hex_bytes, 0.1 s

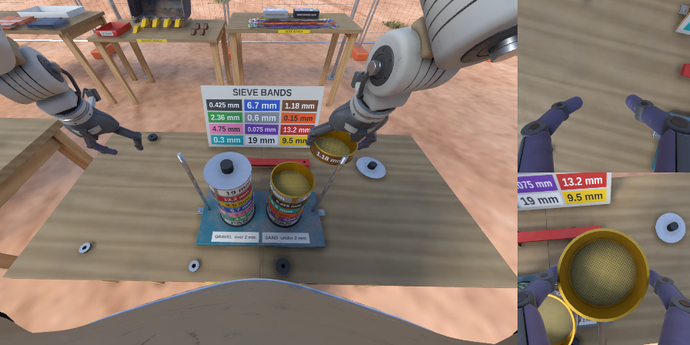R 187 297 309, 7 92 39, 99 -1 -15, 101, tips 0 -59 146, 0 58 147. L -378 354 346, -6 96 27, 97 0 24, 53, tips 0 35 146, 0 -34 147. Base. Camera 545, 0 80 59, 100 0 0

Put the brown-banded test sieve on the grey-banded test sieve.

7BD6E279B80080080051D80080080080080080080080080080080080095C800800800800800800800800800
